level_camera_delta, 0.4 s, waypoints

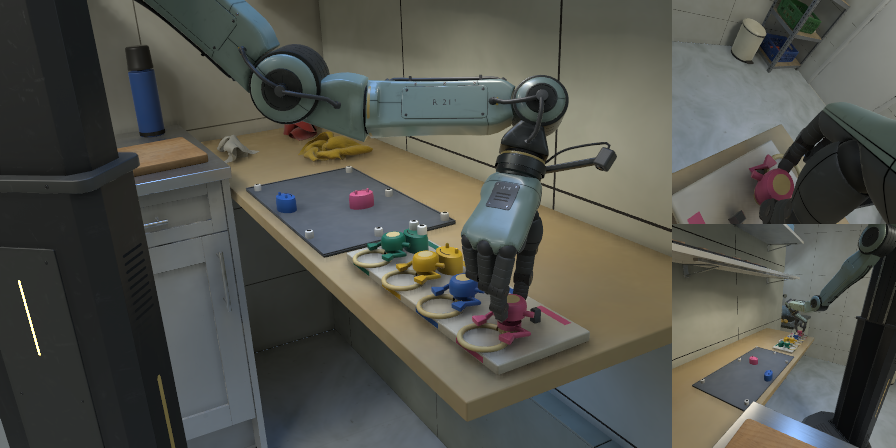R 197 428 786, 1 100 4, -63 4 -78, 21, tips 22 27 149, 21 82 150, 8 54 76, -13 52 67. Base. Camera 493, -3 36 93, 100 8 0

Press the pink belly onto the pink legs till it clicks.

R500506500501500501484t503532490i504469490m500500500r500500500 B500500500
